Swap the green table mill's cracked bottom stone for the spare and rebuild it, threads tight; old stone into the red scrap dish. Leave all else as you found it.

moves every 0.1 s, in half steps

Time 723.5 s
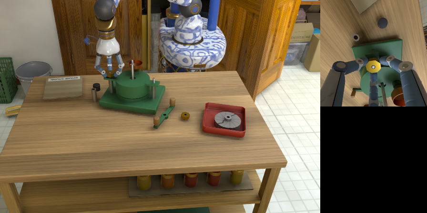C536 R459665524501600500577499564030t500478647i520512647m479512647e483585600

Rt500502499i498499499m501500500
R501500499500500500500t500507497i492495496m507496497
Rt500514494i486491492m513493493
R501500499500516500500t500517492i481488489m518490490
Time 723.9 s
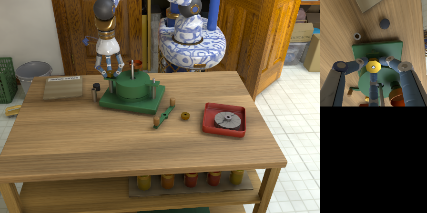C536 R459665524502600500575499566028t500479647i519511647m481511646e483585601

R501500499500548500500t500516493
R501500499500580500500i481489490
R501498499500604500500m515489492e515488492
R501498499500616500500
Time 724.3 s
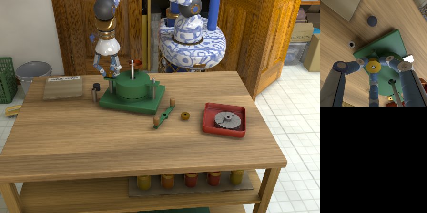C536 R459665524501600499598499520026t500479646i519510647m482512646e485583599

R500498500500620500500
R501498499500622500500
R501498499501622499500
R500498500501622499500
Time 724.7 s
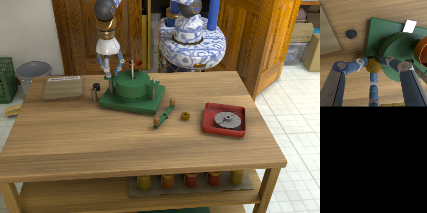C536 R459666524502600499577498436027t500479647i519510647m481511646e490579596

R500498500500620500500
R500498500500620500500e519490488
R500498500500622500500
R500498500501620499500
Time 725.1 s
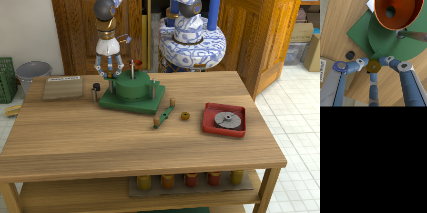C536 R459666524502600499499499400026t500479647i519511647m481511646e495577593

R500498500501620499500
R500498500500622500500
R500498500501620501500
R501498501503620500500e516498488
